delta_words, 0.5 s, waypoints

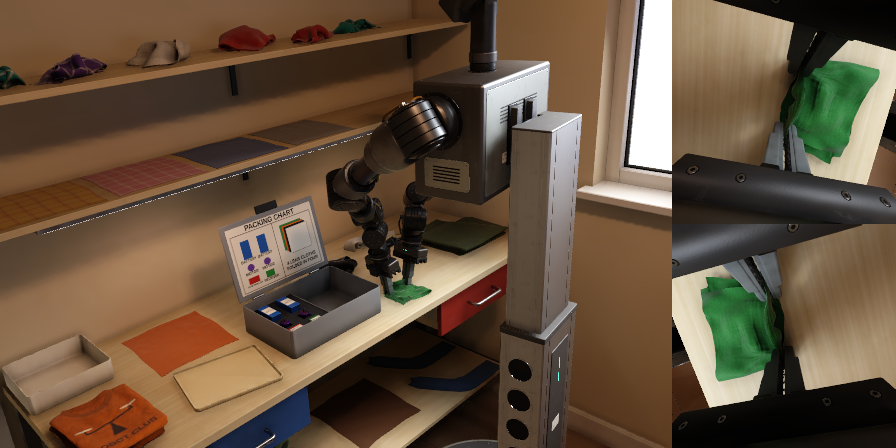R 167 950 1880, -16 97 -16, -64 3 77, 4. L 102 950 1827, 16 98 11, 64 -2 -77, 4. Base. Camera 1746, -3 36 93, 100 7 0

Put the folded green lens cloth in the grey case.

R right 4 up 15 near 4 tipaway 0 open 2 L right 3 up 14 near 5 tipleft 1 open 1 B500500500
